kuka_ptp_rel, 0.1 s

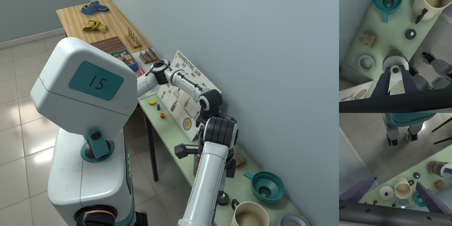R joints 138 39 -99 96 -50 108 -98, 375 -185 358, 0 0 -100, 38 92 0, 128. L joints 103 29 -86 96 103 -99 34, 449 105 184, 0 0 -100, -56 -83 0, 31. Torso joints 361. Base. Camera 224 -529 1035, 9 71 -70, 98 -17 -4

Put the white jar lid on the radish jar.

L: PTP_REL {A1 -0.02, A2 0.04, A3 -0.06, A4 0.12, A5 -0.06, A6 0.05, A7 0.09}
L: GRIP(46.9)
